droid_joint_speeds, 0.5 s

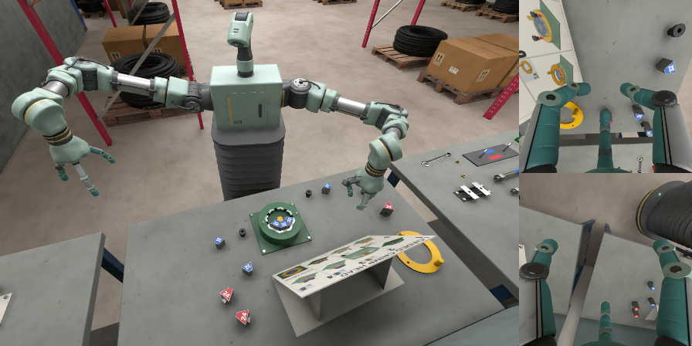R joints -15 112 21 95 -106 114 64, 385 -521 1153, 0 0 -100, 0 100 0, 142, tips 0 -82 147, 71 41 147, -71 41 147. L joints 78 66 -69 106 -136 126 -145, 447 386 1019, 0 -1 -100, -76 -65 1, 50, tips 0 33 147, 29 -17 147, -28 -17 147. Torso joints 403. Base. Camera 930 -15 1702, -68 5 -73, 7 100 0

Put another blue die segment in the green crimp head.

[0.01, 0.00, -0.01, 0.01, -0.01, 0.01, 0.00, 0.00, 0.000, 0.000, 0.000, 0.000, 0.000, 0.000, 0.000, 0.000, 0.000, 0.00, 0.00, 0.00, 0.01, 0.00, 0.00, 0.00, 0.65, 0.000, 0.000, 0.000, 0.000, 0.000, 0.000, 0.000, 0.000, 0.000, 0.000, 0.083, -0.078, 0.359]
